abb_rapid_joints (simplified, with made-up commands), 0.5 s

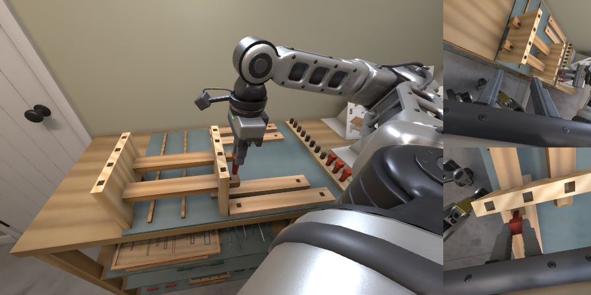R joints 89 81 -73 136 102 -98 0, 295 -278 190, 3 5 -100, 84 -55 0, 17. L joints 97 61 -71 103 -57 77 -149, 437 162 326, 13 -68 -72, -32 -72 61, 44. Torso joints 460. Base. Camera 104 -56 462, 57 -51 -64, -66 -75 0
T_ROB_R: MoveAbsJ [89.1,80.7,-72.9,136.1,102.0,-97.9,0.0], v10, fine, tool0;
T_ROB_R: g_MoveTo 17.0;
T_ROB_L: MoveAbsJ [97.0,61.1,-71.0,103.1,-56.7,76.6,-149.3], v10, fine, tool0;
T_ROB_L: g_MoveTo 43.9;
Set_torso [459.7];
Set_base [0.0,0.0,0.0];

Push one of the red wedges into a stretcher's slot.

T_ROB_R: MoveAbsJ [87.5,77.6,-74.0,135.4,99.5,-96.0,2.0], v40, fine, tool0;
T_ROB_R: g_MoveTo 7.7;
T_ROB_L: MoveAbsJ [97.0,61.1,-71.0,103.1,-56.6,76.6,-149.3], v10, fine, tool0;
